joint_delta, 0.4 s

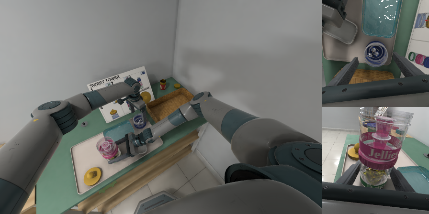R joints 59 19 -117 88 -125 -13 2, 484 150 848, 6 93 -37, 100 -6 -1, 82. L joints 73 1 -94 62 76 -78 0, 657 -68 903, 0 0 -100, 90 44 0, 108. Torso joints 858. Camera 130 -29 1580, 61 -23 -76, -36 -93 0

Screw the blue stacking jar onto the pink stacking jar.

R500500500501500501500490 L497499500498495504511500
